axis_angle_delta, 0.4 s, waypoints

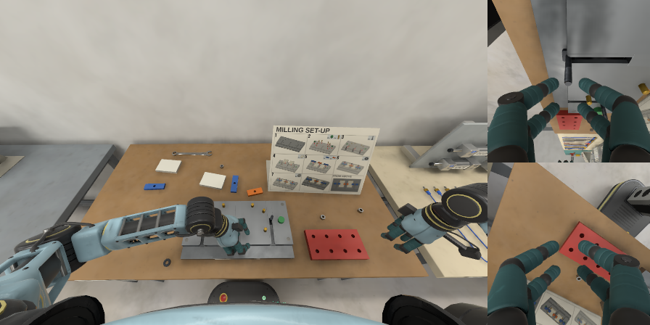R 272 -450 158, 0 0 -100, -57 82 0, 22, tips 19 -19 131, 19 19 131, -19 19 131, -19 -19 131. L 282 5 94, 0 -43 -90, 100 0 0, 23, tips 19 20 131, 19 -20 131, -19 -20 131, -19 20 131. Base. Head 0 50. Camera 129 -2 668, 65 0 -76, 0 -100 0

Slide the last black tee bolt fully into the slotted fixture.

right position: 0.0 0.0 0.0; rotation: 0.10 -0.99 0.14 0.1; gripper: 2.2; middle: 0.0 0.0 0.0; ring: 0.0 0.0 0.0
left position: 0.0 0.0 -3.2; rotation: 0.07 -0.90 0.42 0.1; index: 0.0 0.0 0.0; middle: 0.0 0.0 0.0; ring: 0.0 0.0 0.0
base: 0.0 0.0 0.0
